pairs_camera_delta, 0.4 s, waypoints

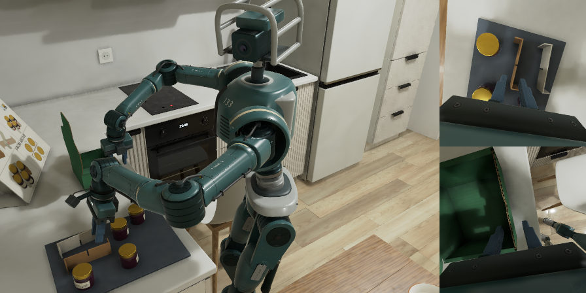R -400 64 1478, -12 76 63, 83 -27 48, 40. L -348 250 1064, -22 91 36, -52 -42 74, 26. Base. Camera 839, 0 -87 -49

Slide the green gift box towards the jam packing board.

R: position x=+0 y=+0 z=+0 grip=-40 | L: position x=+0 y=+0 z=+0 | base forward=+0 left=+0 turn_left=+0.0
